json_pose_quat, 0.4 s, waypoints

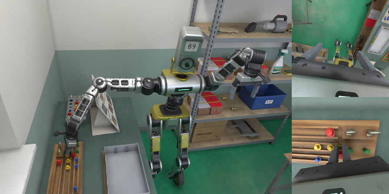R 226 -741 59, 8 -30 -95, -97 -25 0, 12. L 437 160 546, 0 0 -100, 0 -100 0, 110. Base. Camera 1209 -538 1109, -80 21 -56, 21 97 7
{"right": {"position": [0.226, -0.741, 0.059], "rotation": [0.095, 0.780, -0.606, 0.126], "gripper": 0.012}, "left": {"position": [0.437, 0.160, 0.546], "rotation": [0.000, -1.000, 0.000, 0.000], "gripper": 0.110}, "base": [0.000, 0.000, 0.000]}

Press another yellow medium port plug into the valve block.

{"right": {"position": [0.168, -0.742, 0.112], "rotation": [0.102, 0.720, -0.677, 0.111], "gripper": 0.000}}
